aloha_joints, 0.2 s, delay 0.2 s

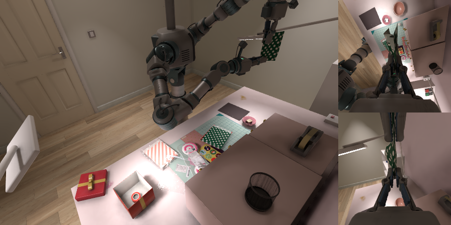R joints 45 51 -40 131 -142 30 -146, 503 -84 506, 68 73 3, 73 -68 0, 5. L joints 129 -12 -107 39 -48 104 96, 504 -86 592, 0 0 -100, 72 -69 0, 5. Torso joints 439. Base. Camera 529 -957 817, -44 67 -60, 87 49 -9
[2.245, -0.204, -1.874, 0.673, -0.831, 1.821, 1.683, 0.05, 0.791, 0.895, -0.690, 2.294, -2.477, 0.521, -2.550, 0.06, 0.439, 0.000, 0.000, 0.000]

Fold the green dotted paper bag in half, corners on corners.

[2.244, -0.203, -1.873, 0.674, -0.830, 1.821, 1.683, 0.07, 0.773, 0.925, -0.677, 2.310, -2.469, 0.502, -2.545, 0.08, 0.439, 0.000, 0.000, 0.000]
